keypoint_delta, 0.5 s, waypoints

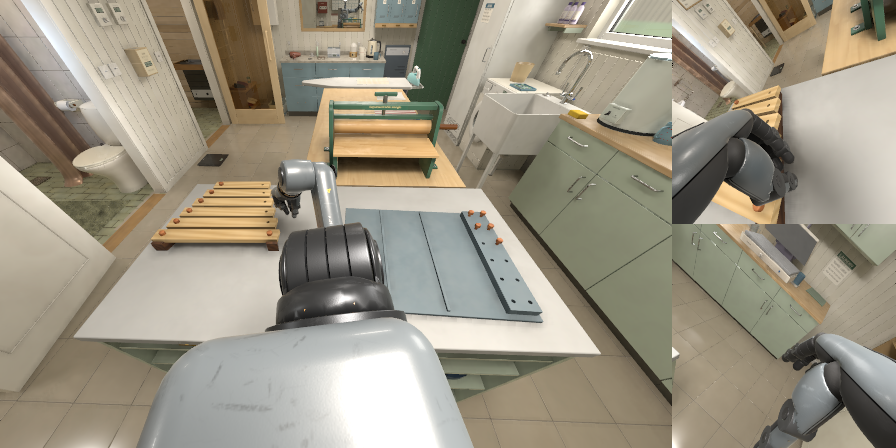R 539 249 -85, 0 100 0, 99 0 12, 96, tips 17 -13 122, 29 106 123, 6 107 125, -18 107 121. L -143 483 545, 1 100 0, 60 -1 -80, 11, tips 17 -34 123, 25 -62 125, 6 -61 124, -13 -40 65. Base. Head 83 45. Camera 588, 0 70 71, 100 0 0

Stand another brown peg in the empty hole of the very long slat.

R499499502500501499500501499t500500500i500500500 L686500570490501484515501518t500507501i501495500m500495500r500500502 B500500500
